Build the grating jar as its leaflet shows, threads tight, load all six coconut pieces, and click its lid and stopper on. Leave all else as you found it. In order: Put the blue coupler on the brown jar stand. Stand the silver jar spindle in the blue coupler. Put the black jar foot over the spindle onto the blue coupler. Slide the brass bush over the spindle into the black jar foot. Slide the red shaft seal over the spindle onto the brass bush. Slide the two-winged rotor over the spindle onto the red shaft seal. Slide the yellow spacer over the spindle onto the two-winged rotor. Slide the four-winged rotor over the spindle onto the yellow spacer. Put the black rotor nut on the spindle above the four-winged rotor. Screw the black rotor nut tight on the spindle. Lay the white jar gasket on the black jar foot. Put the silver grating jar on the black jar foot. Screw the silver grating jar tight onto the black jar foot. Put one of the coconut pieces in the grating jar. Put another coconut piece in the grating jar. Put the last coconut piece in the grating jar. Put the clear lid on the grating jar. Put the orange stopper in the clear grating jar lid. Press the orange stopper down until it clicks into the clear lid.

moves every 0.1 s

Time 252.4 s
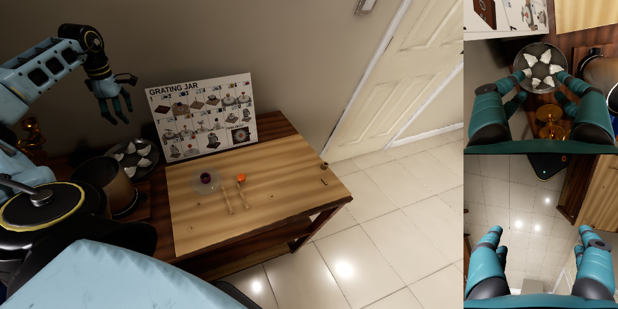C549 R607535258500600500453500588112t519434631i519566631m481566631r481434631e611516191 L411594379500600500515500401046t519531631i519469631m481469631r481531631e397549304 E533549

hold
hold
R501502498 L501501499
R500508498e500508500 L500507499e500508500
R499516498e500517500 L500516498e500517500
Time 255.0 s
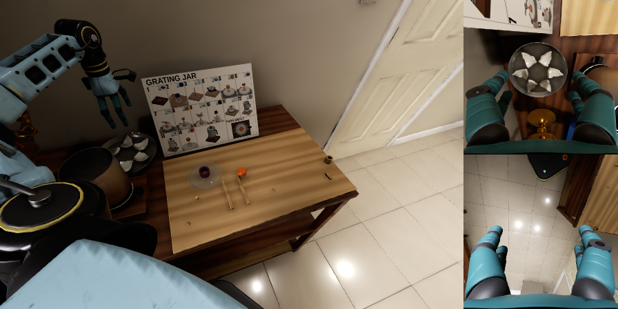C549 R607535258500600500453500588112t519434631i519566631m481566631r481434631e611517191 L411591378500600500531500405092t519554631i519446631m481445632r481554631e396549304 E533549

L500475493500466500500t500488499i500511500m500511500r500489500
L500478492500465500500t500488494i500511496m500511499r500489497
L501496492500465500500t500488487i500511491m500510494r500489491
L501519492500466500500t500484483i500515485m500511487r500486485
L501544493500468500500t500490488i500515484m500516482r500485483
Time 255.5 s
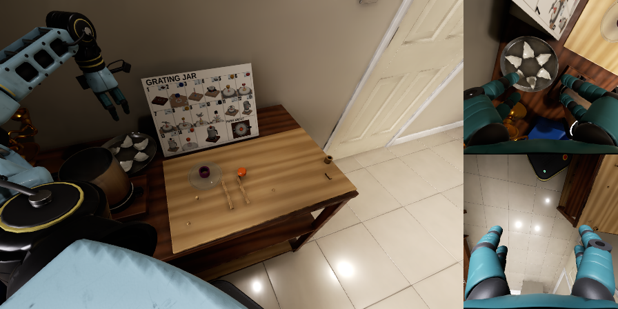C549 R607535258500600500453500588112t519434631i519566631m481566631r481434631e611517191 L411590376500600500572500431052t519532617i519464622m481461624r481536622e395548303 E533549

L500562494500470500500i500505493r500495493
L499572494500471500500t500498497i500505494m500505494r500495494
L500576493501472500500t500499500i500500499m500498501r500500499
L500577493501473500500t500496499i500505498m500502501r500495498
L500574493501474500500t500499500i500500499m500501500r500500499
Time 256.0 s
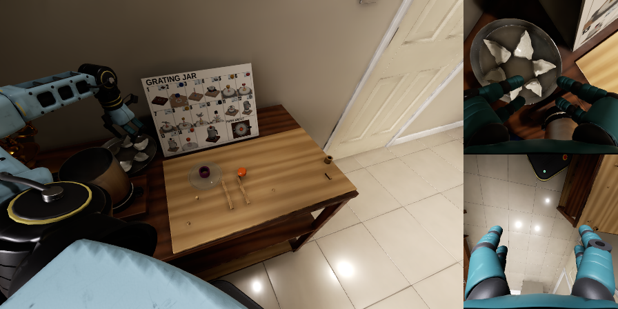C549 R607535258500600500452500588112t519434631i519566631m481566631r481434631e611517191 L411616374499600499592500461042t519528613i519470614m481469616r481530615e395548301 E533549

L500564494501480500500t500498499i500504499m500505498r500496499
L500551495501487500500t500496497i500507497m500508496r500493497
L500532497t500495497i500509496m500510495r500491496
L500516498501497500500t500502500i500499499m500499498r500501499
hold
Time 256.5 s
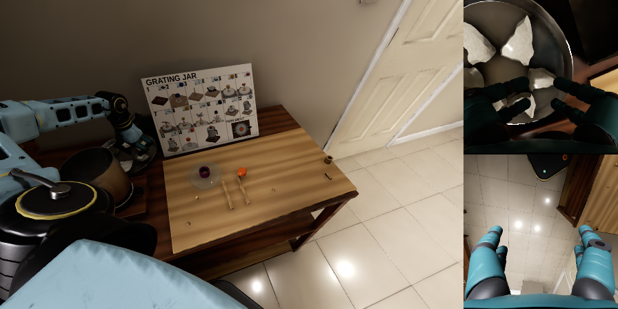C549 R607535258500600500453500588112t519434631i519566631m481566631r481434631e611517191 L411635373500600500598500479030t519524611i519478611m481478612r481523611e396550304 E533549

L500501498
Lt500502501
hold
L499503500500502500500i500499500
L498509502500504500500
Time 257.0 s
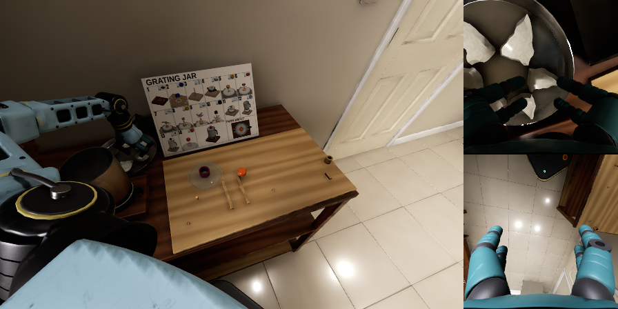C549 R607535258500600500453500588112t519434631i519566631m481566631r481434631e611517191 L411636373500600500598500479040t519528612i519472612m481472612r481528612e396550304 E533549

L498515502500504500500
L498520502500503500500
L499521501
L499519500501501500500
L499514499
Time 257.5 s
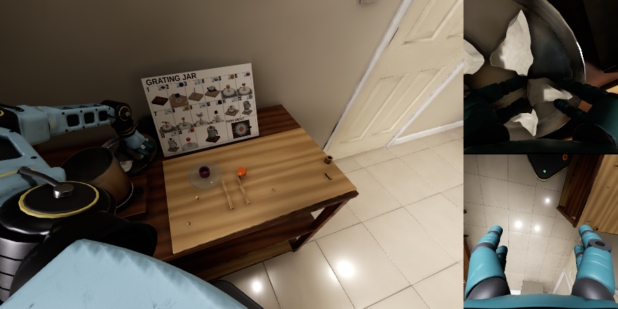C549 R607535258500600500453500588112t519434631i519566631m481566631r481434631e611517191 L410644374500600499597500475040t519528612i519472612m481472612r481528612e398553307 E533549

hold
hold
hold
Lr500501500
hold
Lt500497497i500503497m500503497r500497497
